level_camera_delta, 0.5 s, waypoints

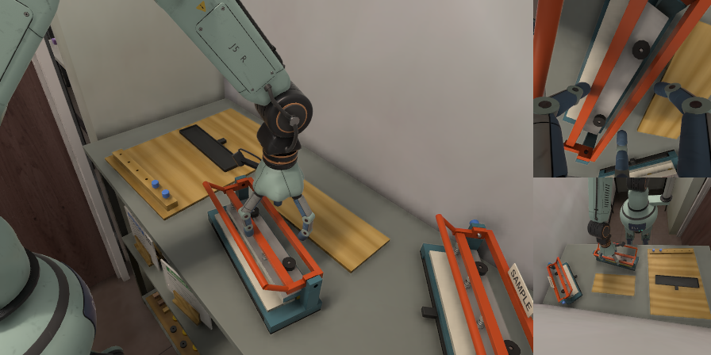R 33 512 497, 1 100 0, 90 -1 44, 100, tips 0 -58 147, 50 29 147, -51 29 147. Base. Camera 614, 2 63 78, 100 -3 0

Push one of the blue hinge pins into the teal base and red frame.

R471430517494504494465t500512500i481489500m519489500 B500500500
